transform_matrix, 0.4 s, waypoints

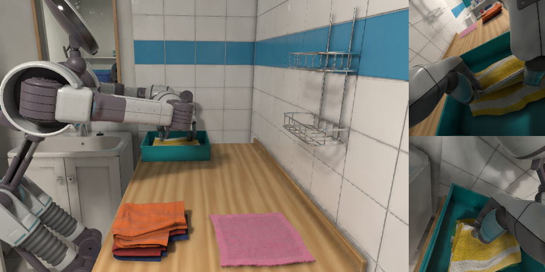R 496 484 79, -4 -8 -100, 45 89 -9, 0, tips 21 39 153, 26 59 153, 5 57 153. L 657 472 76, 0 -4 -100, -15 99 -4, 0, tips 18 -45 154, 31 -62 155, 5 -65 155. Base. Camera 365 -1188 543, 22 94 -26, 97 -22 1
right matrix: -0.894 0.446 -0.036 0.496 0.447 0.890 -0.085 0.484 -0.006 -0.092 -0.996 0.079; gripper: 0.000; thumb: 0.021 0.039 0.153; index: 0.026 0.059 0.153; middle: 0.005 0.057 0.153
left matrix: -0.989 -0.147 0.002 0.657 -0.147 0.988 -0.044 0.472 0.005 -0.043 -0.999 0.076; gripper: 0.000; thumb: 0.018 -0.045 0.154; index: 0.031 -0.062 0.155; middle: 0.005 -0.065 0.155
base: 0.000 0.000 0.000

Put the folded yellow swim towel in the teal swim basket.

right matrix: -0.894 0.447 -0.035 0.497 0.448 0.890 -0.084 0.498 -0.006 -0.091 -0.996 0.064; thumb: 0.024 0.065 0.144; index: 0.029 0.044 0.147; middle: 0.006 0.053 0.150
left matrix: -0.989 -0.147 0.002 0.659 -0.147 0.988 -0.041 0.486 0.004 -0.041 -0.999 0.062; thumb: 0.024 -0.074 0.143; index: 0.029 -0.045 0.147; middle: 0.007 -0.054 0.150
